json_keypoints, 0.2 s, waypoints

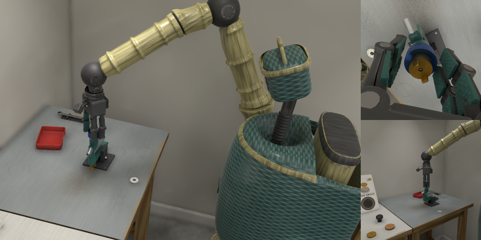R 685 -7 185, -1 -1 -100, 73 -68 0, 52. Camera 244 1119 1033, 10 -84 -54, -97 -20 13
{"arm": {"points": [685.7, -5.8, 304.8, 658.2, 17.4, 184.8, 711.3, -31.8, 184.9]}}

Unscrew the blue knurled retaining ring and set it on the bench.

{"arm": {"points": [684.5, -5.6, 304.9, 672.6, 4.6, 184.8, 696.3, -17.5, 184.9]}}
